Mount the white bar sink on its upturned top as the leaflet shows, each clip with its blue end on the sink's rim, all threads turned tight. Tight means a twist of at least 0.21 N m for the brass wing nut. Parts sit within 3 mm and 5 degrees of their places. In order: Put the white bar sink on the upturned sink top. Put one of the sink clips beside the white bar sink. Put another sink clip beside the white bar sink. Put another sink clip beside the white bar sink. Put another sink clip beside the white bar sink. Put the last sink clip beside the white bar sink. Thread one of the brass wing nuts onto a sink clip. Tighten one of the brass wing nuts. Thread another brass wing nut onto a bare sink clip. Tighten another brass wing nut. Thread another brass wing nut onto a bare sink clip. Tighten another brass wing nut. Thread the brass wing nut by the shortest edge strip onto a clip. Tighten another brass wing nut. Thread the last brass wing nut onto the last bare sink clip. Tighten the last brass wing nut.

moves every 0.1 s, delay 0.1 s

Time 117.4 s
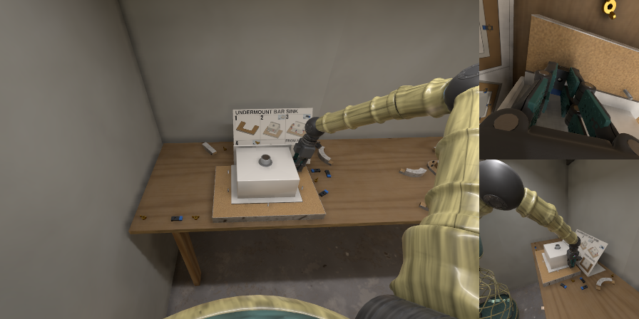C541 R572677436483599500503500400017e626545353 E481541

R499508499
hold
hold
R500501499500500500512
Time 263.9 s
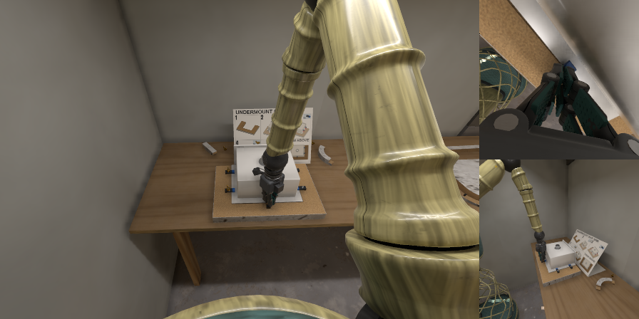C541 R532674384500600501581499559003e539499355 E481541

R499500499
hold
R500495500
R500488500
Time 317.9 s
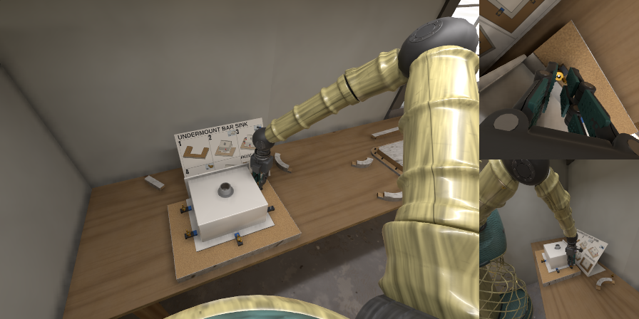C541 R523671407500600500588501452017e598529363 E481541

R499499499500449499500
R500500499500449499500e511513500
R499500500500449500500e515516499
R500501500500451500500e526530498
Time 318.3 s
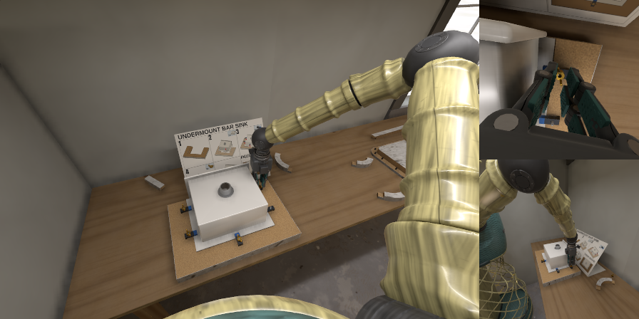C541 R523671407500600500596500528017e603534363 E481541

R500505500500468500500e521530500
R501512500e508518502
R499509500500498500500
hold
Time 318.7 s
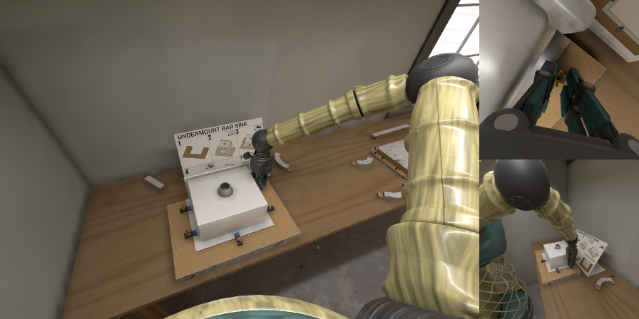C541 R523674407500600500579500562017e609544363 E481541

hold
hold
hold
hold
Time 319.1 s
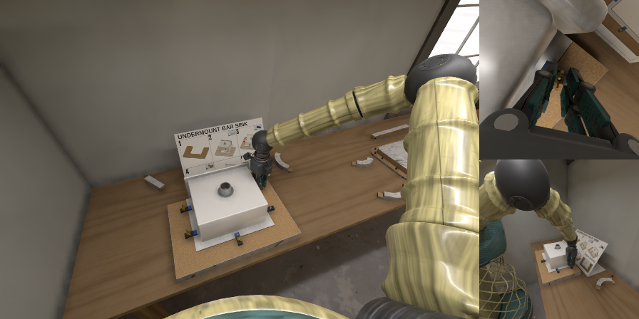C541 R523674407500600500579500562017e609545364 E481541

R499500499500500500483
hold
hold
hold
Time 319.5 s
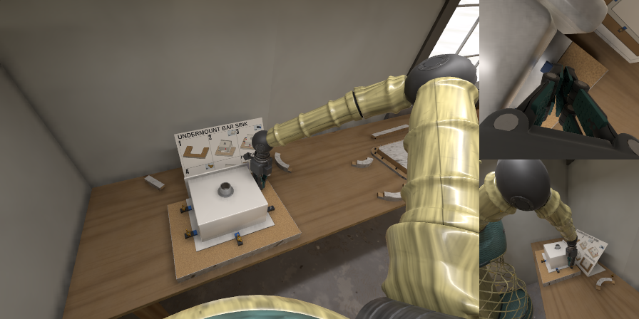C541 R523674407500600500579500562003e610545364 E481541

R499500499500510500500e491488501
R499500499500530500500e471466503
R499499500500546500500
R499499500500551500500
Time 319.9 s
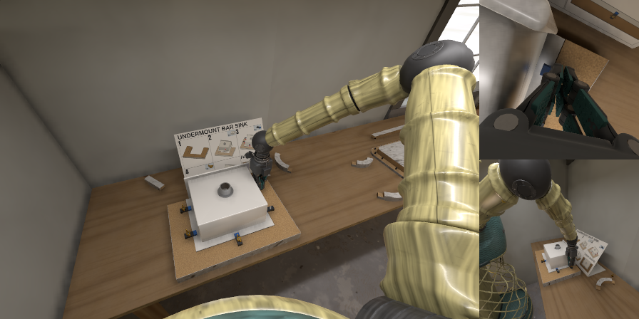C541 R523675407500600500593500536003e604538364 E481541

R499499500500552500500
R500499500500553500500
R500499500500553500500e483485500
R499499500500553500500
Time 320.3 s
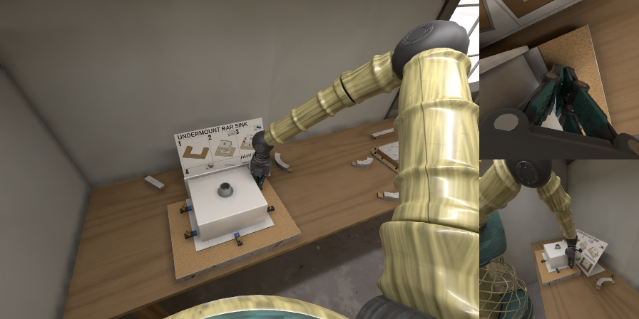C541 R523675407499600500591501459003e596530365 E481541

R500499500500554500500e480485500
R500500500500554500500
R500500500500555500500
R500500500500556500500e471482499
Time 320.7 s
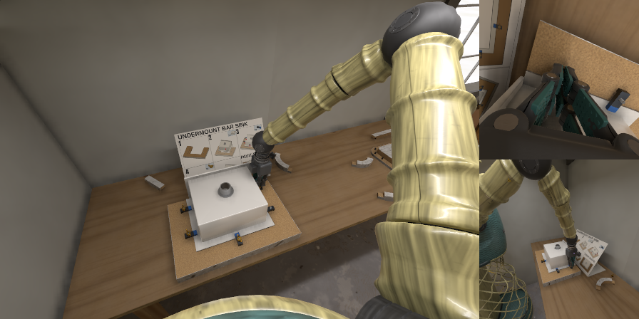C541 R523674407499600501532501405003e587523365 E481541

R500500500500558500500
R500500500500559500500
R500500499500559500500
R500500499500559500500
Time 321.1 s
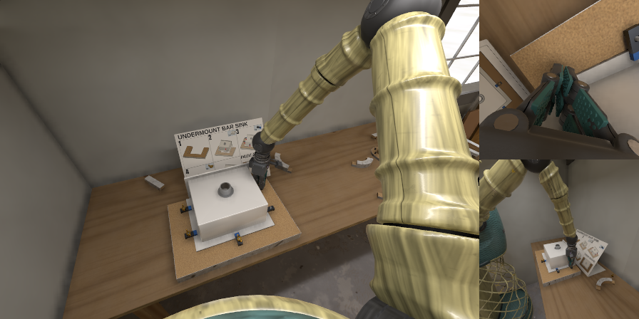C541 R523674407499600501447500415003e573515364 E481541

R500500499500559500500e461487496
R500500499500559500500
R500500499499559500500
R499500499499558500500
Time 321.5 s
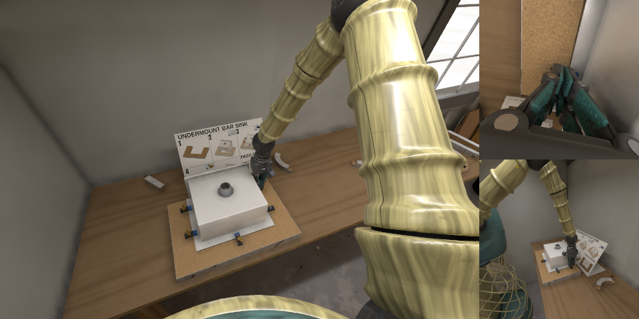C541 R523674407499600501401500489003e556509362 E481541

R499500499499558499500
R499500499499559500500
R499500499500559500500e470498495
R499500499500558500500
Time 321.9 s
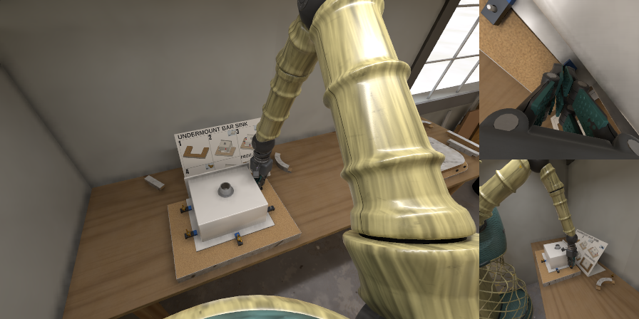C541 R523674407500600501429500571003e540506360 E481541

R499500499500558500500
R499500500500559500500
R499500500500559500500
R499500500500559500500
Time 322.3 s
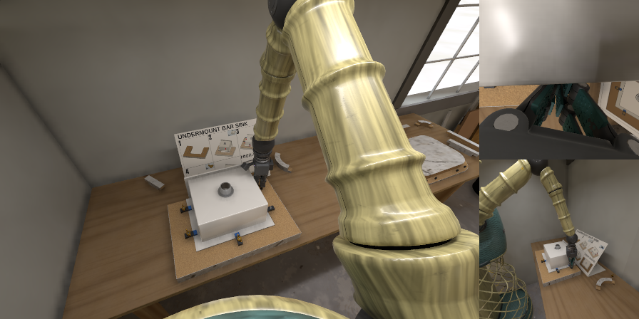C541 R524674407500600500511500599003e527506358 E481541

R499500500500558500500e470504494
R499500500500549500500
R499500500500526500500
hold
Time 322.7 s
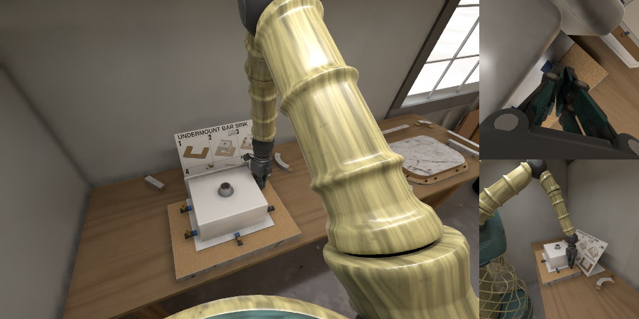C541 R524674407500600499577500563003e514508356 E481541

R499500500500501500500
hold
hold
R499500500500499500511
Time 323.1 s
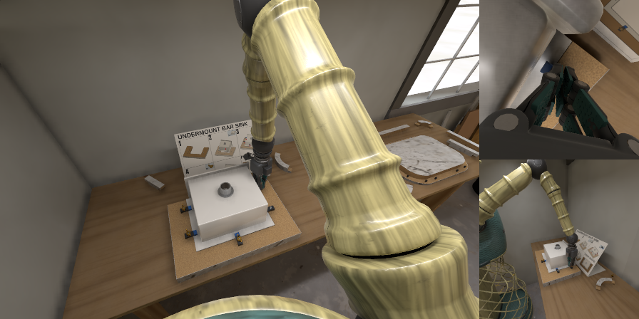C541 R523674407500600499580500561003e512508355 E481541

hold
hold
hold
R500497500
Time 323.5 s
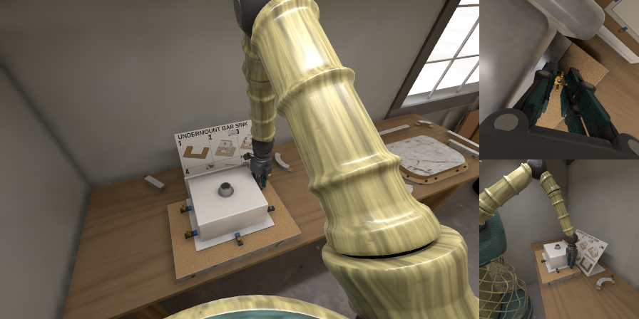C541 R523675407500600499579500561017e512508355 E481541

R500491500
R500489499500490500500
R500493499500467500500
R500498499500449500500
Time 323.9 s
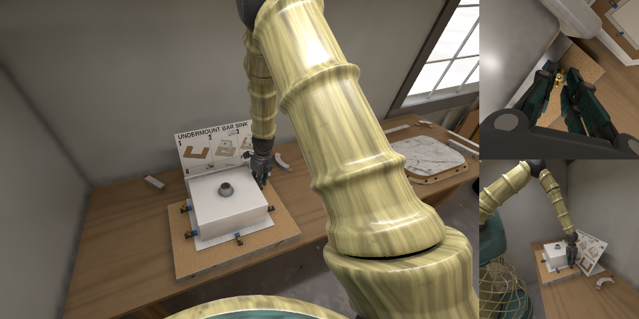C541 R524671407500600500571500571017e513506354 E481541

R501500500500442500500
R500500501500441500500e534496507
R499499500500441500500
R500499500500441500500
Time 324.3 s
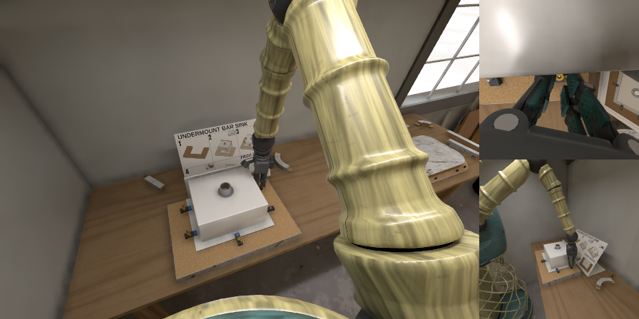C541 R523671407500600500491500600017e526504356 E481541

R500500500500442500500
R500500500500442500500e533501505
R500499499500442500500
R500499499500442500500e536504505
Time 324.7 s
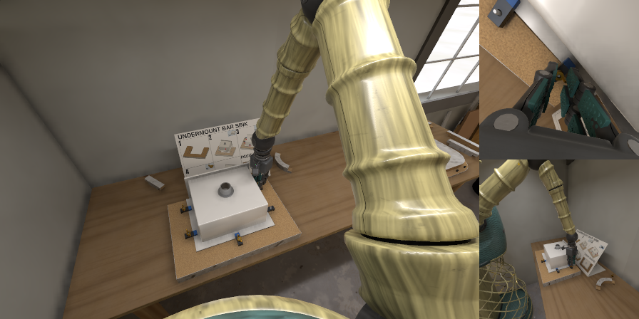C541 R523671407500600500416500555017e540504359 E481541

R500500500500441500500
R500500500500441500500
R500500500500442500500e539510505
R499500500501442500500e542513505
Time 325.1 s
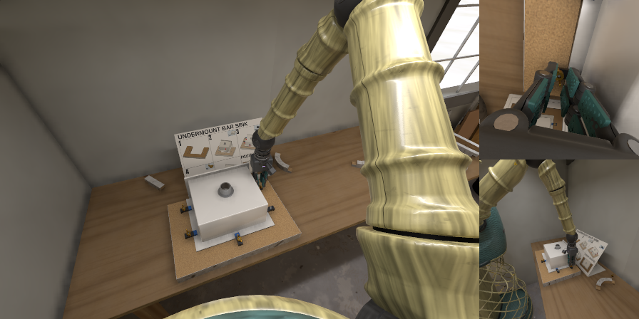C541 R523671407500600500405500469017e556507361 E481541

R500500499501441500500
R500500499500441499500
R500499500500442499500e540519503
R499499500500442500500
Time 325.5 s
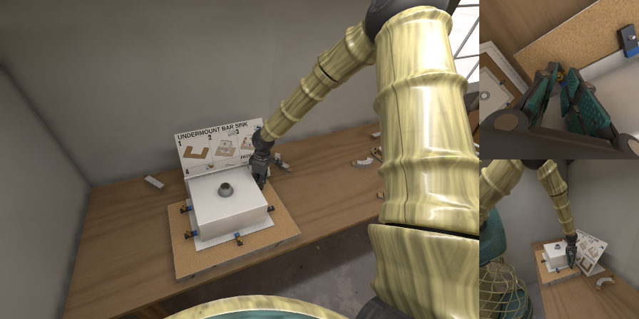C541 R523671407500600501465501406017e573513363 E481541

R500500499500443500500
R500500499500444500500e530520501
R499499500500446500500
R499500500500447500500e524518500
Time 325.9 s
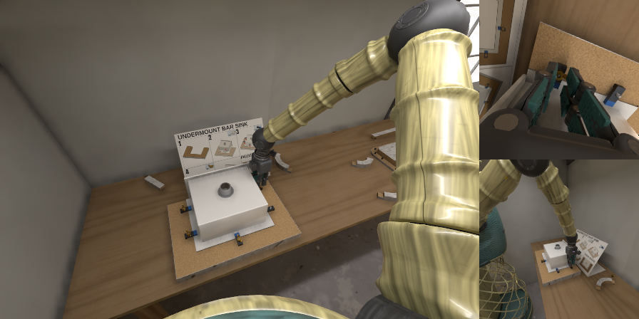C541 R523671407500600500549501413017e589522363 E481541

R499500500500446500500
R500500500500446500500e519516500
R500500499500447499500
R500500499500449499500e514514500
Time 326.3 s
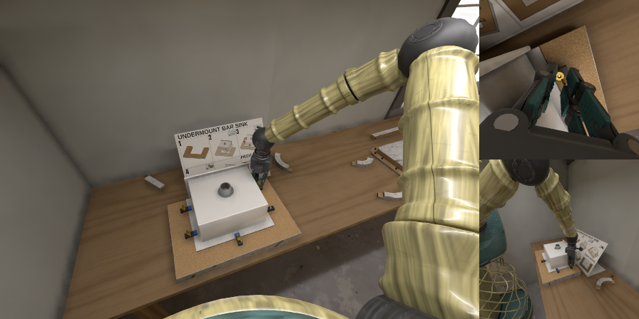C541 R523671407500600500597500476017e598529363 E481541

R499499499500449500500
R500500499500449500500
R499502500500455500500e510511500
R499508500500475500500
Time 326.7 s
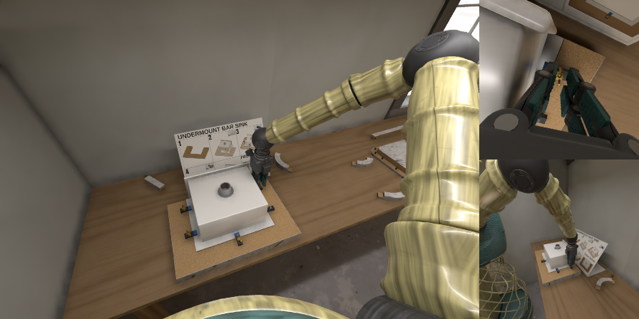C541 R523671407500600500587500550017e603534363 E481541

R499511500500492500500
R500507500
hold
R500499499
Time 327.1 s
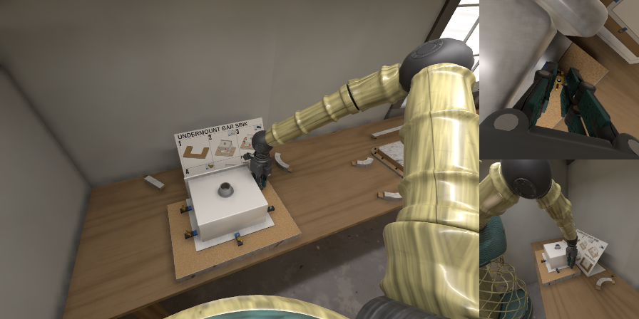C541 R523674407500600500578500562017e603538364 E481541

hold
hold
R499500500500500500483
hold
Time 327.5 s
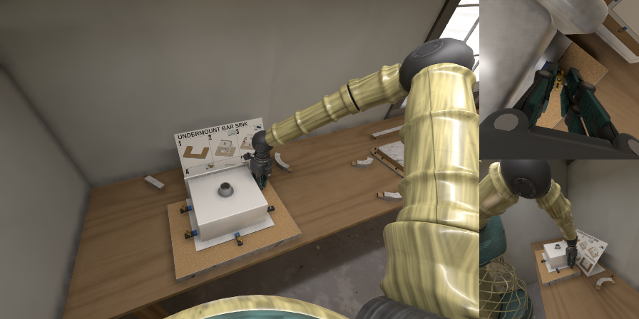C541 R523674407500600500579500562017e603537364 E481541

hold
hold
R499499499500501500500
R499499499500516500500
R499500499500536500500e493494501
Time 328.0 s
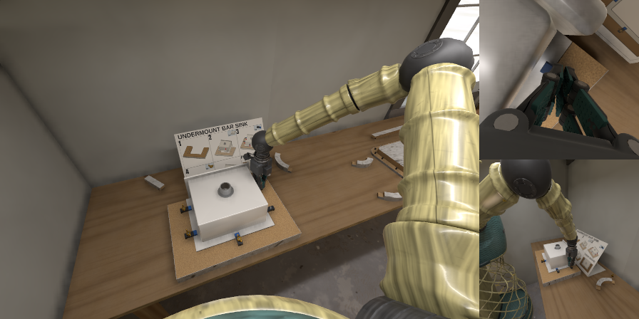C541 R523674407500600500579500562003e603537364 E481541

R499500499500548500500
R499500499500551501500e491490500
R500500499500551501500
R500500499500552500500e487487500
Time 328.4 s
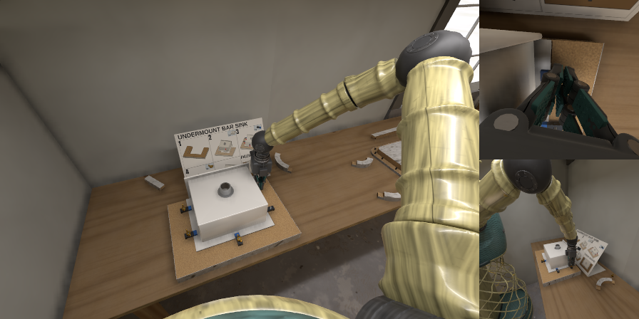C541 R523675407500600500600500502003e600534365 E481541

R499500499500553500500
R499500499500553500500e482485500
R499500499500553500500
R499500499500554500500e478484500
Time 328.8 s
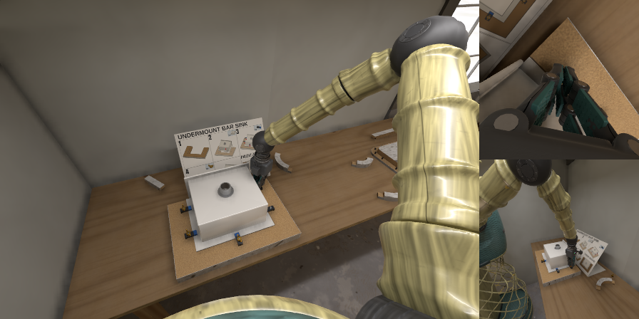C541 R523674407499600501571501430003e593528365 E481541

R499500499499554500500
R499500500499554500500
R499500500500555500500e469482499
R499500500500556500500
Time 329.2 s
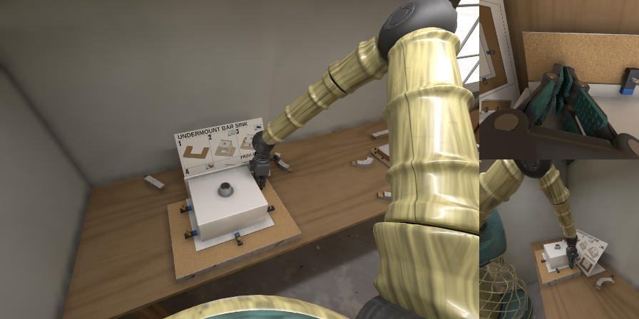C541 R523674407500600500497500400003e582520365 E481541

R499500500500556500500
R499500500500556500500
R499500500500556500500e461485497
R499500500500556500500
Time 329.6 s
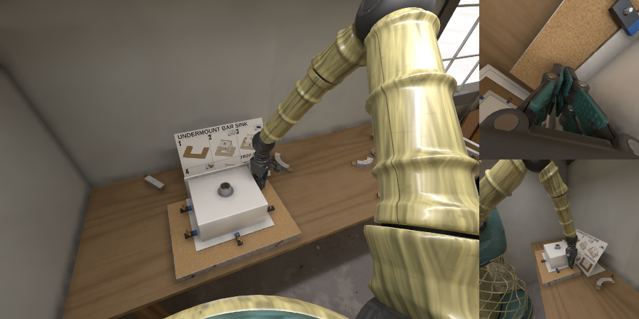C541 R523674407500600500423500436003e567513364 E481541

R500500500500555500500
R500500500500555499500e463491495
R499500500500556499500
R499500500500556500500
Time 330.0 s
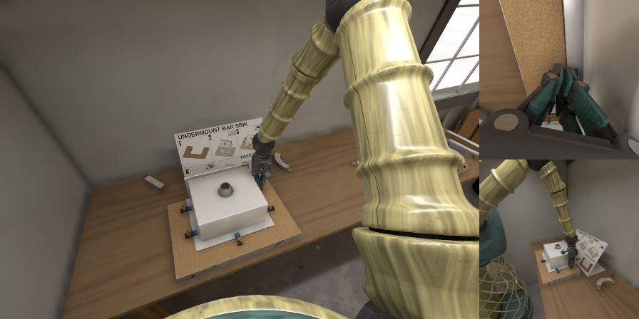C541 R523675407500600500401500516003e551508362 E481541

R499500500500555500500
R500500500500555500500
R500500500500556500500e472499496
R500500500500556500500
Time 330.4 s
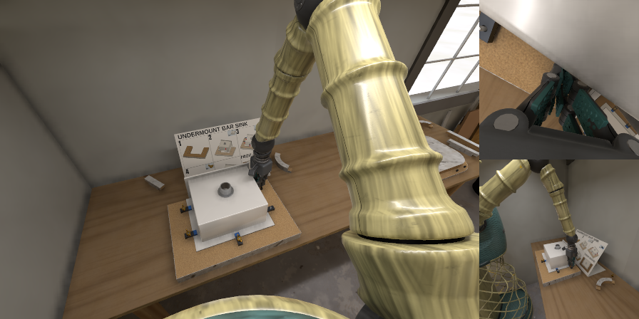C541 R523675407500600500447500585003e537506360 E481541

R500500500500555500500
R500500500500555500500
R499500500500556500500e472502494
R500500500500556500500
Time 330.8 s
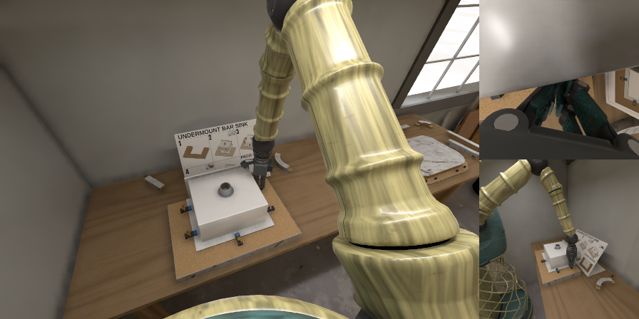C541 R523675407500600500529500596003e525507358 E481541

R500500500500555500500
R500500500500555499500
R499500500500552499500e467507492
R499500500500533499500
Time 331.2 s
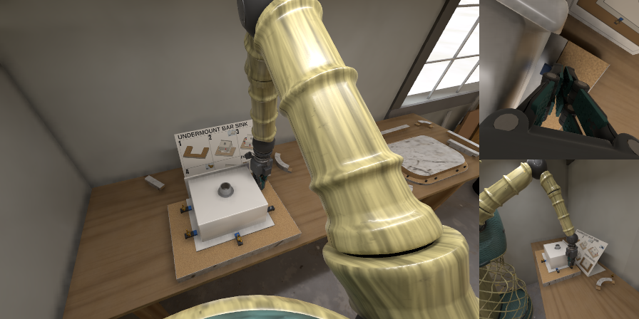C541 R523675407499600500591501542003e512509355 E481541

R500500500500512500500
R500500500500503500500
hold
R500500500500502500511
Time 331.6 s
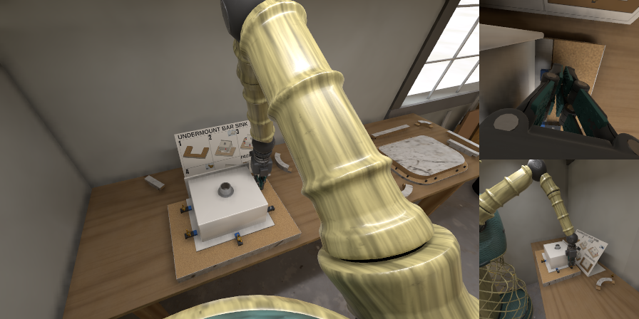C541 R523675407500600500599500515004e507510354 E481541

hold
hold
hold
hold
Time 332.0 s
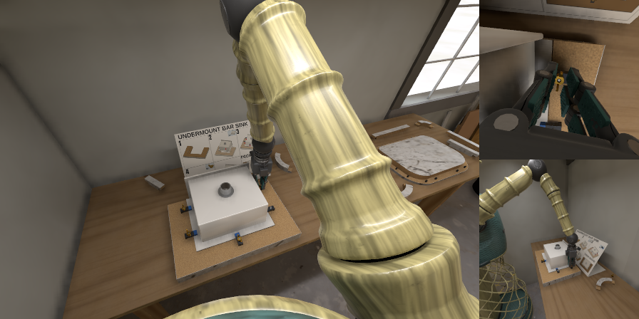C541 R523675407500600500599500514017e507510354 E481541

hold
hold
hold
R500500499
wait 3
R500492500500498500500
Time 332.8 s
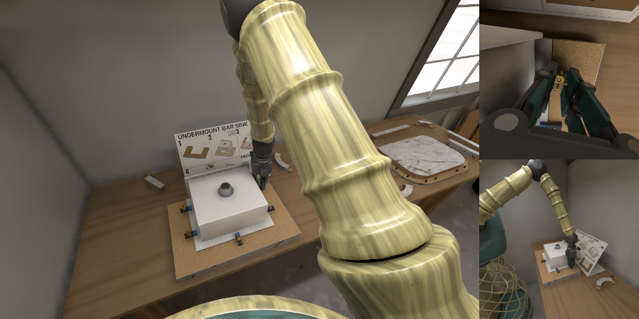C541 R524675407500600500599500513017e507510354 E481541

R501485500500494500500
R504483502500482500500
R509485505500468500527
R518487512500457500500
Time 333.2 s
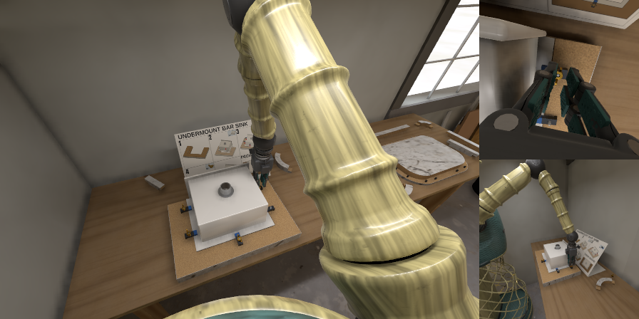C541 R524670407500600500596500527017e509506353 E481541

R525488518500451500500
R530489523500449500500
R532491528500448499500e555499512
R533492534501448499500e557505513
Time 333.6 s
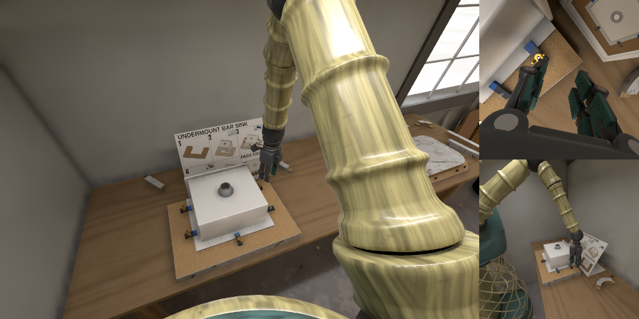C541 R534665414500600500556500583044e527502355 E481541

R532494539500448500500
R529497543500448500500
R526499546501448500500
R520502548501448500500
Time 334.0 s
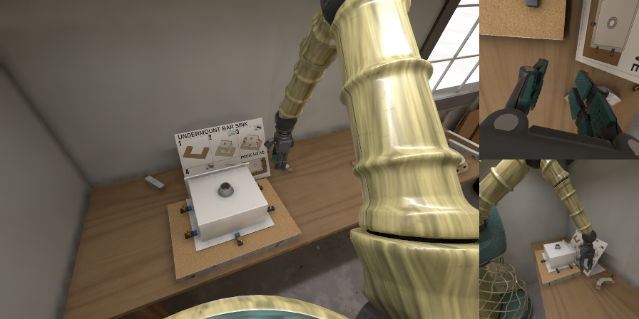C541 R548662431500600500479500598044e552506361 E481541

R515504549500448500500
R508507548500448500500e537541517
R500510547501448500500e528545517
R491513545502448500500e514548519
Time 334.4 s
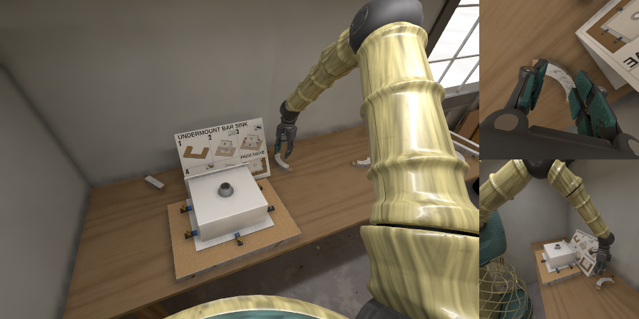C541 R556664452500600499415500553044e572522368 E481541

R482516543501448500500e504550518
R475518540501449500500e496552518
R473520536501451500500
R475519531501455500500
